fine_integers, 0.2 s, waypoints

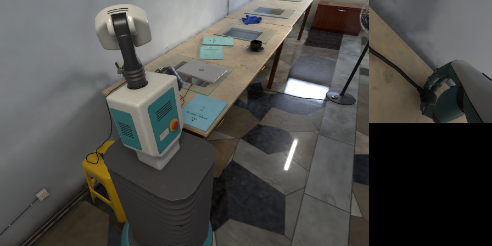R 655 -548 808, -3 -31 -95, 99 -11 0, 22, tips 15 28 124, 24 64 125, 6 67 125, -10 41 58, -21 41 52. Base. Camera -428 447 1579, 41 -64 -65, -85 -52 -2
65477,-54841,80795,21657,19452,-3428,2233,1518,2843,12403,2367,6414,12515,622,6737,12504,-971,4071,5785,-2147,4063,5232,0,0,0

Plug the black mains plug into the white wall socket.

65396,-53099,84121,21612,19494,-3419,741,1716,5286,11558,2200,5209,12137,560,5547,12017,-971,4135,5650,-2131,4107,5123,6,3,1
